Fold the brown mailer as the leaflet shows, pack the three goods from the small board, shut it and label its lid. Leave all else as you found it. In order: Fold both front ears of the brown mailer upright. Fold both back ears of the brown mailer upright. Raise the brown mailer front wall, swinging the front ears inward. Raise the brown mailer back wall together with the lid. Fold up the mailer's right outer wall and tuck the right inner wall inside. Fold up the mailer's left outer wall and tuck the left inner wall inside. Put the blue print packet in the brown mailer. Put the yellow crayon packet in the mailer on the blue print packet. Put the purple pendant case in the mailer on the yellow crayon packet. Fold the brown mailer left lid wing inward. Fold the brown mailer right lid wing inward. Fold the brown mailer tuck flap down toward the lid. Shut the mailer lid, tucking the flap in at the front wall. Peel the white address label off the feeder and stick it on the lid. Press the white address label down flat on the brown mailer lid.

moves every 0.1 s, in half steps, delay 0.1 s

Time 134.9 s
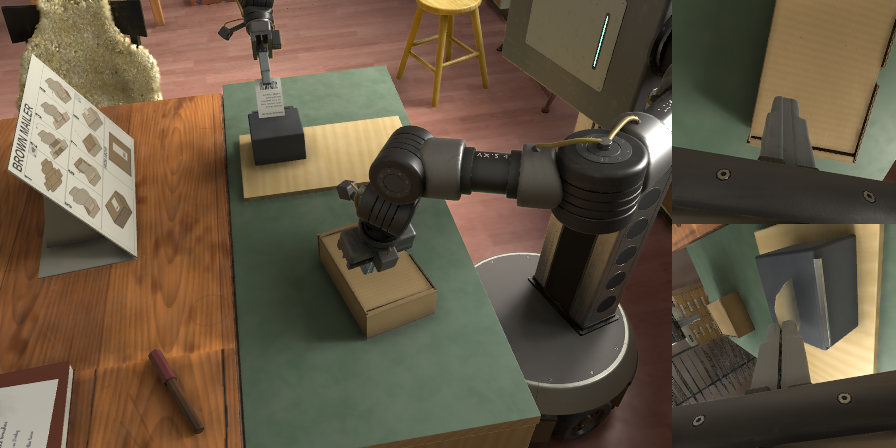C543 R448689569511565424487576563000e498635630 L502699432486594531591500541000e567627396

R485500385523508521500
R485512375522510523500
R488514375519512523500
R495512375514514522500
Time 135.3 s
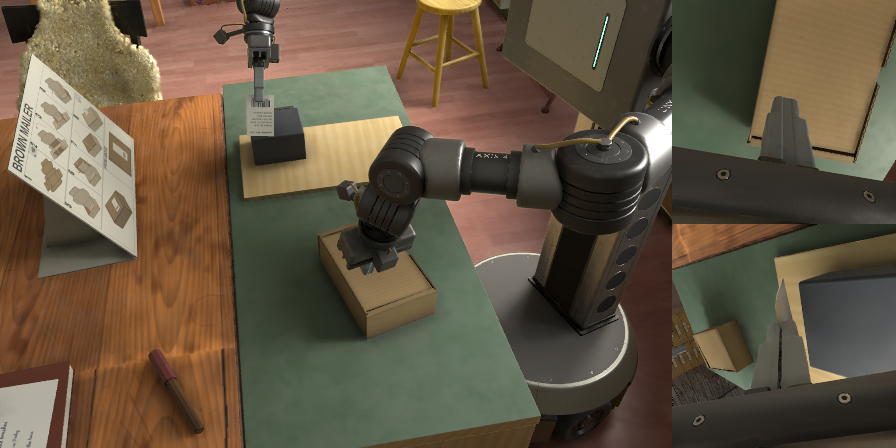C543 R446688545496576435481563575000e496637626 L502699432486594531591500542000e567627396

R505512375508516521500
R515514378501518519500
R522512377496518518500
R526512379493518518500
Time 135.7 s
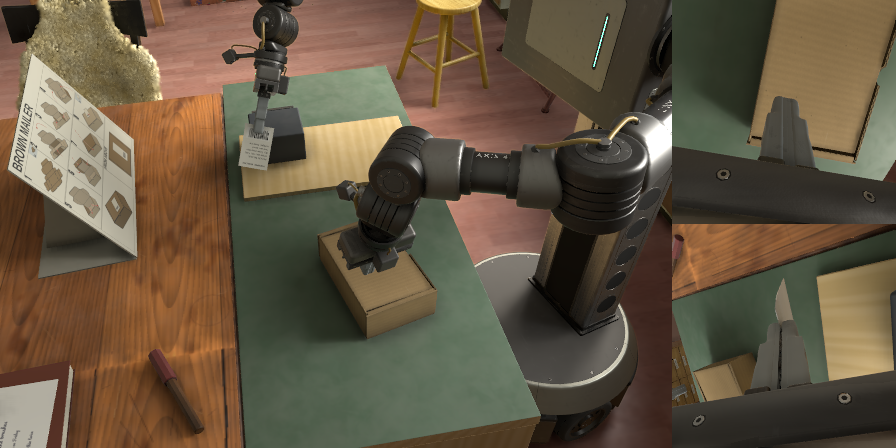C543 R448690521479578441481556580000e490641613 L502699432486594531591500541000e567627396

R530514379490520517500
R537514381488522514500
R545514385485526511500
R555514393483530507500e499532421
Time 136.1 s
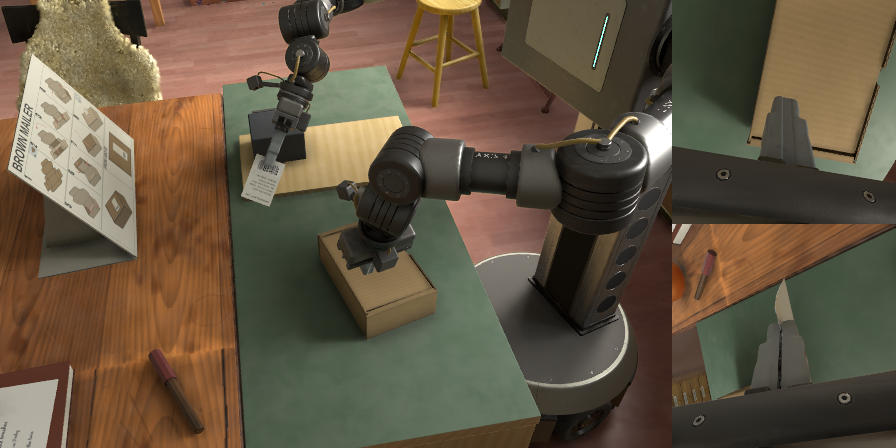C543 R456692493459569440487560579000e488649597 L502699432486594531591500541000e567627396

R565514395479532505500e507536411
R571514401475534503500e516542404
R574516408474538499500e526552397
R576518422475540496500e544568394
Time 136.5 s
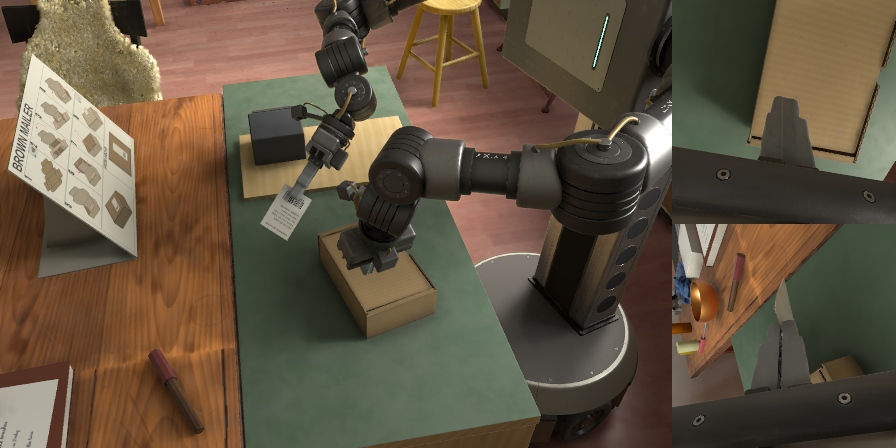C543 R469694473445559442501571571000e489659577 L502699432486594531591500541000e567627396

R578516433475540493500e562584398
R578512450476540491500e583598410
R578508468475542486500e597606419
R581510478475544483500e603598427
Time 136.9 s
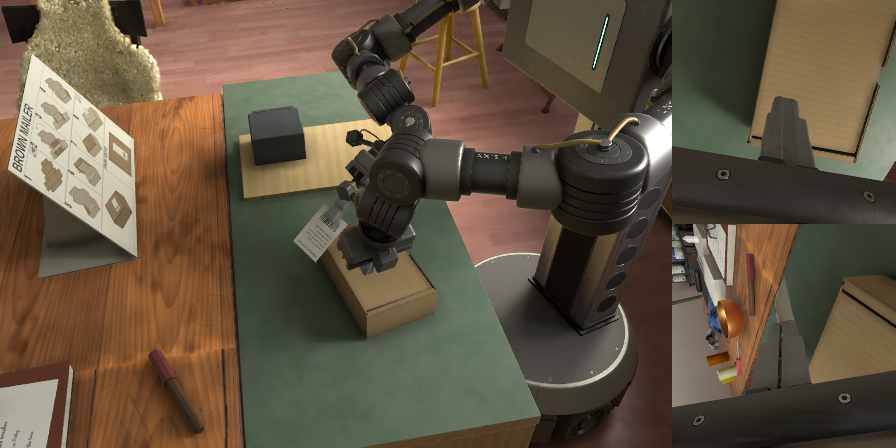C543 R488695459430552451527582550000e499672555 L502699432486594531591500541000e567627396

R577510480477542482500e593574434
R570510484481536484500
R552508487486528488500
R524508492494514495500
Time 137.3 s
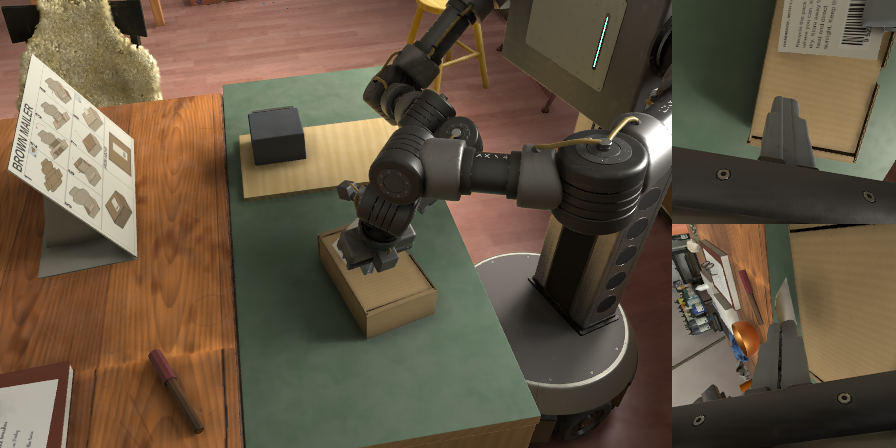C543 R505696455424554464548584526000e516685541 L502699432486594531591500541000e567627396

hold
hold
hold
hold
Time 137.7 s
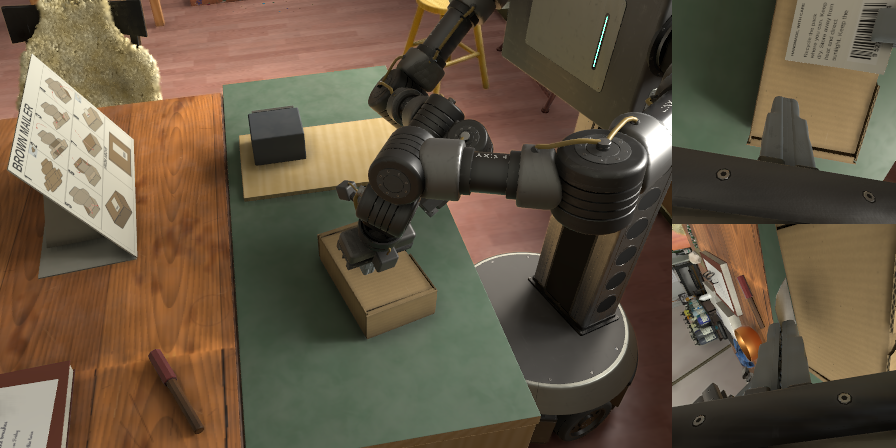C543 R506696455423555466550584523000e519686539 L502699432486594531591500541000e567627396

hold
R501504494
hold
hold
hold
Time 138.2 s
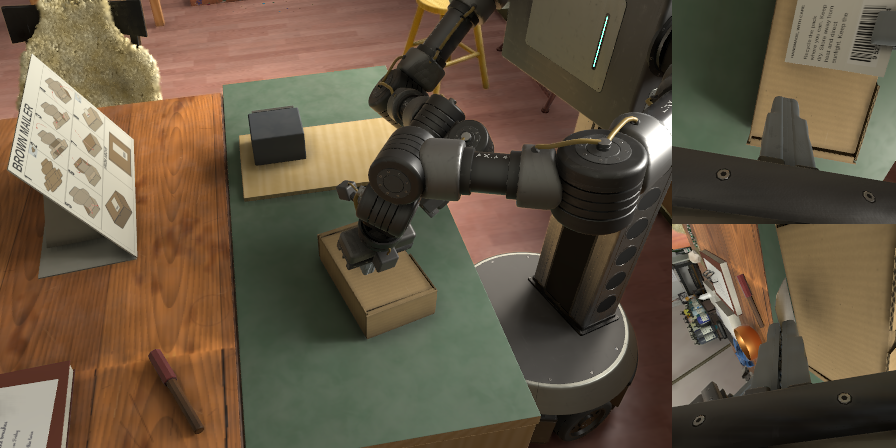C543 R507696455423554466550584523000e519686538 L502699432486594531591500541000e567627396

R500528497 L491508524
R503552498 L485512553
R506554501 L480514577
R508544504499500498500 L479518583
